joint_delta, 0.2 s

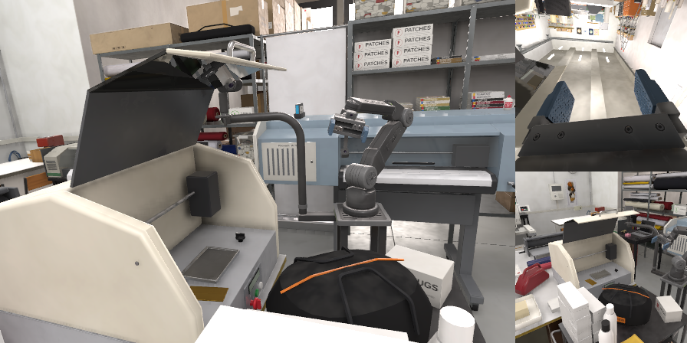R joints 45 -58 140 69 42 96, 212 -74 328, 99 -10 -13, 7 96 -26, 87. Camera 1161 -192 461, -95 -16 -25, -15 99 -6

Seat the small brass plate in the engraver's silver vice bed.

R490590478489484440470
